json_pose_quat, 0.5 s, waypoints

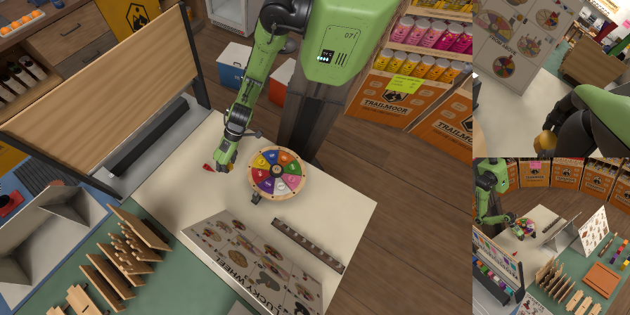R 390 -234 108, 0 0 -100, 95 -31 0, 24, tips 15 24 125, 24 63 126, 6 63 126, -10 42 56. Base. Camera 685 -33 849, -41 -22 -89, -37 93 -6
{"arm": {"position": [0.390, -0.234, 0.108], "rotation": [0.001, 0.808, 0.589, 0.000], "gripper": 0.024, "thumb": [0.015, 0.024, 0.125], "index": [0.024, 0.063, 0.126], "middle": [0.006, 0.063, 0.126], "ring": [-0.010, 0.042, 0.056]}, "base": [0.000, 0.000, 0.000]}

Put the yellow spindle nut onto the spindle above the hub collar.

{"arm": {"rotation": [0.000, 0.808, 0.589, 0.000], "gripper": 0.009, "thumb": [0.017, 0.047, 0.118], "index": [0.022, 0.053, 0.122], "middle": [0.006, 0.051, 0.121], "ring": [-0.010, 0.042, 0.057]}, "base": [-0.018, 0.000, 0.058]}
